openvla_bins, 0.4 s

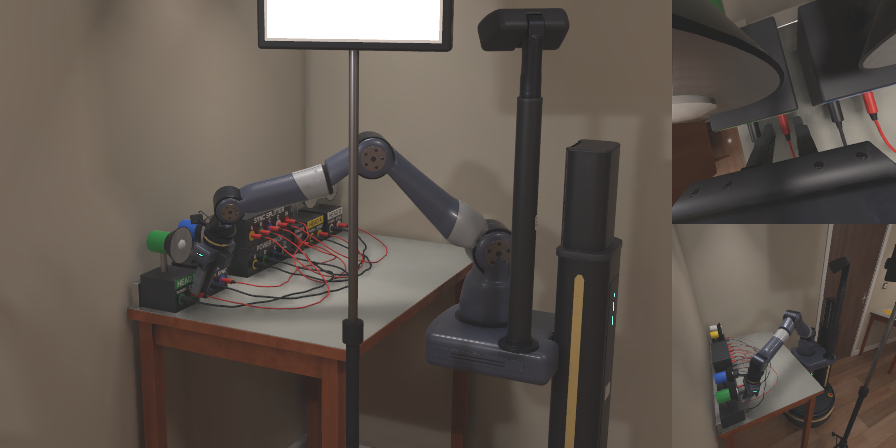R -316 147 2324, -34 85 39, 45 -22 87, 29. Base. Camera 1563, 0 -97 -25

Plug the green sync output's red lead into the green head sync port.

157 79 112 128 128 128 66 128 128 128
